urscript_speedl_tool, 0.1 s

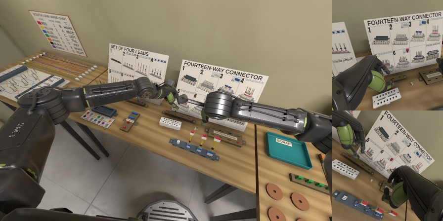R 164 456 346, 0 100 -1, 37 1 93, 7, tips 18 31 106, 18 63 108, 6 44 74, -10 40 66, -22 39 60. L 58 479 460, 51 85 -16, -30 0 -95, 10, tips 15 -27 124, 16 -62 125, 6 -43 74, -10 -40 66, -21 -39 59. Base. Head 6 49. Camera 1426, 0 75 66, 100 0 0

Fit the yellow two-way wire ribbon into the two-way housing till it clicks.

speedl(in_tool([0.000, 0.000, 0.000, 0.00, 0.00, 0.00]), a=5) # right
rq_move(238) # right
set_thumb([0.000, 0.000, 0.000]) # right
set_index([0.000, 0.000, 0.000]) # right
set_middle([0.000, 0.000, 0.000]) # right
set_ring([0.000, 0.000, 0.000]) # right
set_little([0.000, 0.000, 0.000]) # right
speedl(in_tool([-0.025, -0.096, -0.045, -0.03, -0.66, -0.01]), a=5) # left
rq_move(255) # left
set_thumb([0.005, -0.031, -0.008]) # left
set_index([0.005, 0.028, -0.008]) # left
set_middle([0.000, 0.000, 0.000]) # left
set_ring([0.000, 0.000, 0.000]) # left
set_little([0.000, 0.000, -0.010]) # left
set_base([0.000, 0.000, 0.00])
set_head([0.00, 0.00])
